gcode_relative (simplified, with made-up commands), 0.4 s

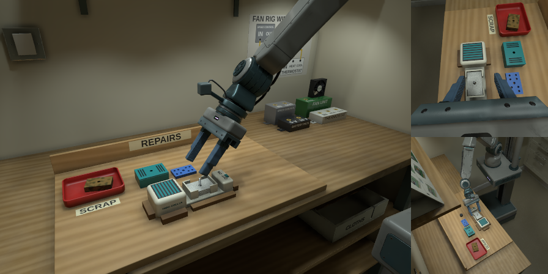R 450 433 100, -4 60 -80, 100 9 1, 60. Base. Camera -19 617 387, 84 -36 -41, -40 -92 0

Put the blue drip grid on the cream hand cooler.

G91 G1 X70.3 Y1.3 Z-13.6 A2.8 B0.2 C-0.4 S59.7
